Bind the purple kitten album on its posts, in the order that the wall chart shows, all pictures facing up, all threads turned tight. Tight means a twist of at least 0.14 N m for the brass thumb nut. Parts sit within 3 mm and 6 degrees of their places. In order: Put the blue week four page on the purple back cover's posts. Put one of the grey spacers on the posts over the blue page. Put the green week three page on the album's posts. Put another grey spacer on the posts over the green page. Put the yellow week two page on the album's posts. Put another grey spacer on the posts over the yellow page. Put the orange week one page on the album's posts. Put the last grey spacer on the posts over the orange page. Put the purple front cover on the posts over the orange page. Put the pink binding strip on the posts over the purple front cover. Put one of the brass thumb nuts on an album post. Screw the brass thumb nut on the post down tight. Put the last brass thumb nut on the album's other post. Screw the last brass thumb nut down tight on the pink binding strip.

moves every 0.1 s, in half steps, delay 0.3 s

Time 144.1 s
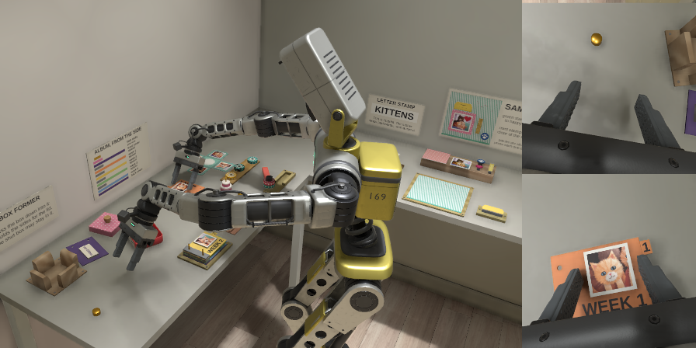C530 R428748648472582450413500549064e509682654 L407727512459583461432500573066e477661483

hold
R500488500
R500472500
R500440500
R503414495500502500500
R509414480500512500500
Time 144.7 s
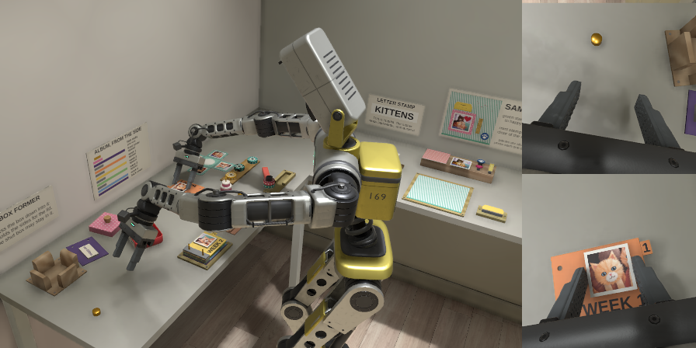C530 R428747648472582450413500549054e510682655 L407727512459583461432500573066e477661483

R517436461500522500500
R525464445498530499500
R529488433498536499500
R529498428498538499500e536474525
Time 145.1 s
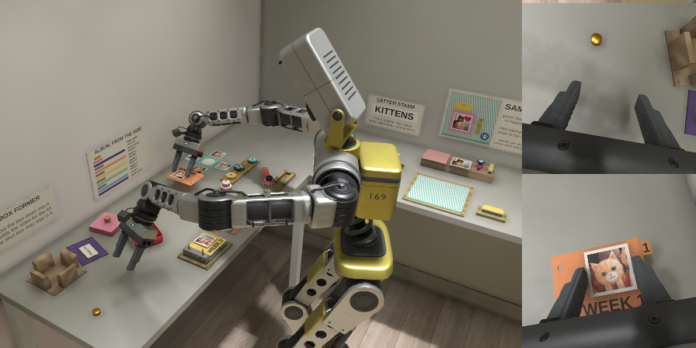C530 R429731646470582452415499552054e516673663 L407727512459583461432500573066e477661483

R532500428498538499500e523474516
R534500429498538499500e513476509
R532500428498538499500
R531500429498538499500
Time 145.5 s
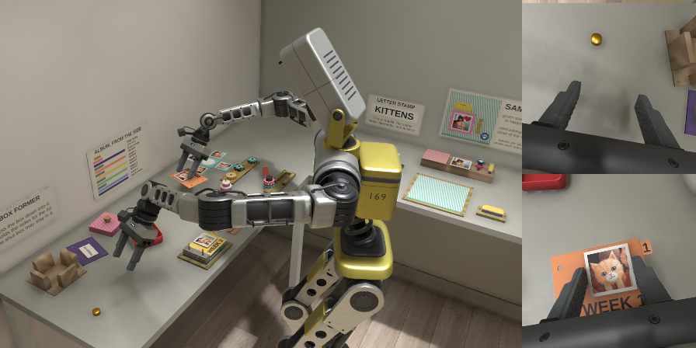C530 R434727633458582461431499572054e526667671 L407727512459583461432500573066e477661483

R533500430498538499500
R533500433500538500500
R530500434500540500500
R530500434498540499500
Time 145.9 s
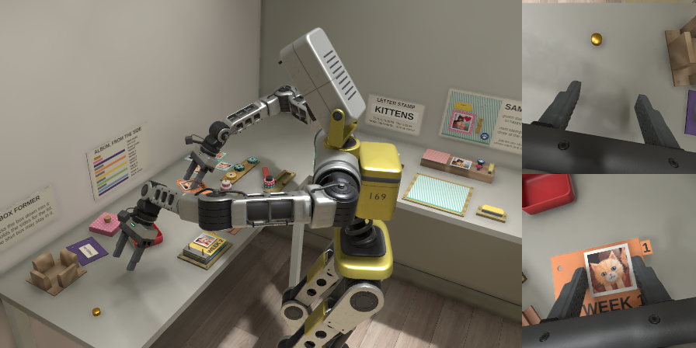C530 R441727617449582474454500589054e527663672 L407727512459583461432500573066e477661483

R532500432498540499500
R533500433499540502500
R533500433499538502500e436510435
R533500433500538500500
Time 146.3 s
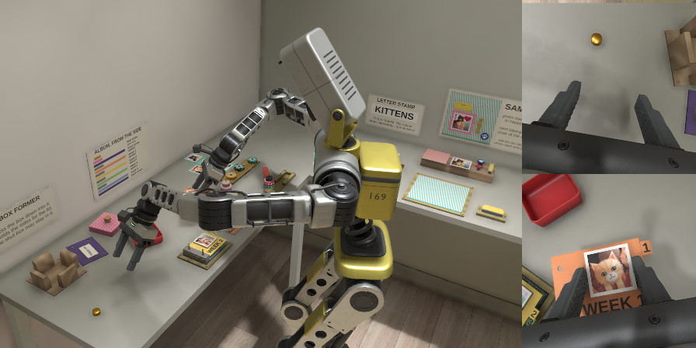C530 R449727603444582490481500598054e519665666 L407727512459583461432500573066e477661483

R536500433501540498500
R536502433500540500500
R535504434500538500500
R534516436498536499500
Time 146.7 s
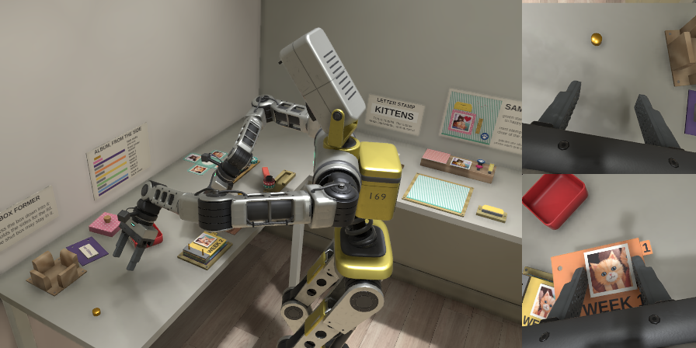C530 R456726588443582506510500599054e505668653 L407727512459583461432500573066e477661483

R533528440500534500500e468520404
R525528456500526500500e478504425
R512518475500514500500e489496456
R506508492500506500500
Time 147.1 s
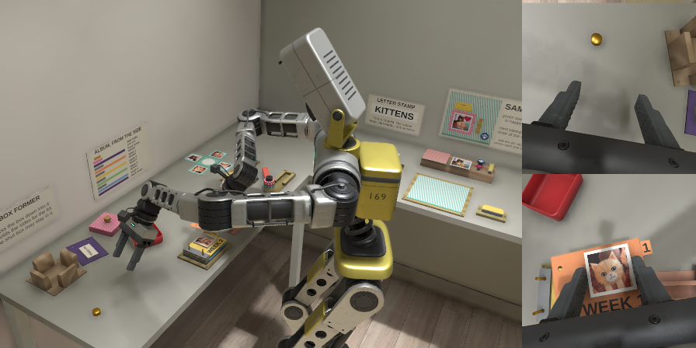C530 R463728573447582522538500592054e494674633 L407727512459583461432500573066e477661483

R501502498
hold
hold
R493500493
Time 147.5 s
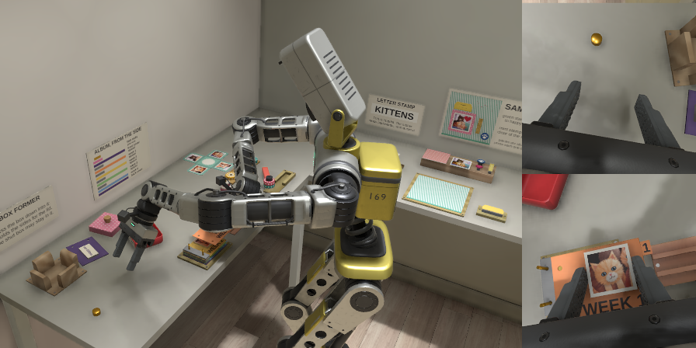C530 R467732566450582529550500586054e491674621 L407727512459583461432500573066e477661483

R486502485498500499500
R475504473
R469506467
R475504473501500498500
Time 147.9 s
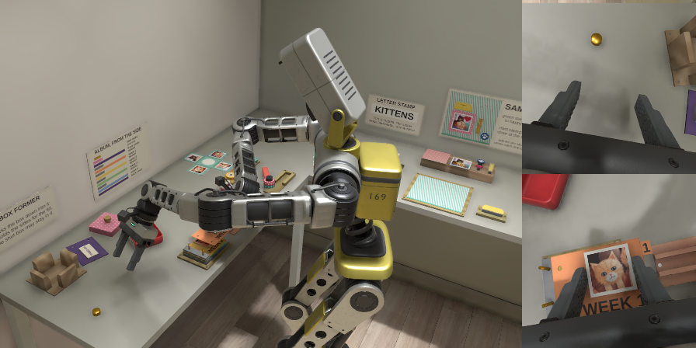C530 R466732565450582529550500587054e491674621 L407727512459583461432500573066e477661483

R486504485
R494508494
R498512499
R500512500
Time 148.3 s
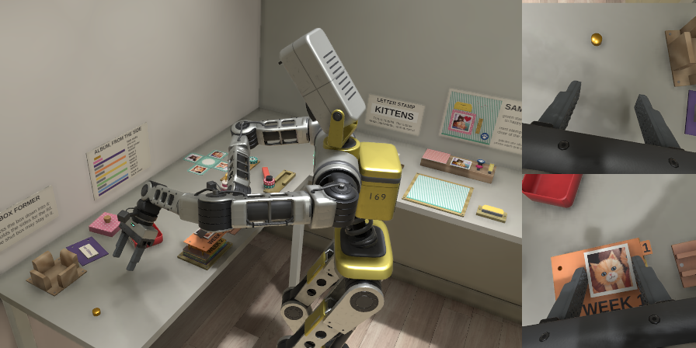C530 R460733560452582529550499586054e490675615 L407727512459583461432500573066e477661483

R500510500
R500506500
hold
hold
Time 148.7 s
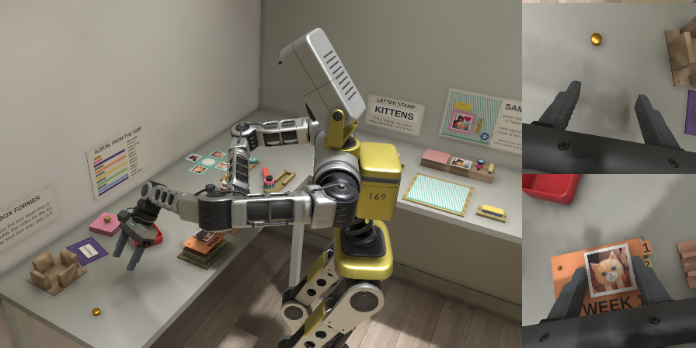C530 R460736559451582529550499586054e490676614 L407727512459583461432500573066e477661483

R500506500
R500514500
R500516500
R500514500500500500512
R502510501
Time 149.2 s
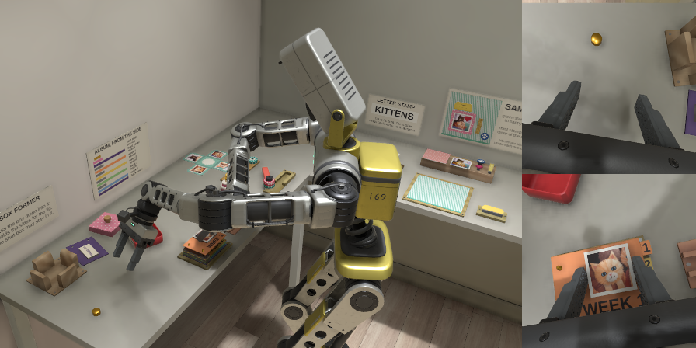C530 R460737559451582529550499586054e490676614 L407727512459583461432500573066e477661483

hold
R500500500
hold
hold
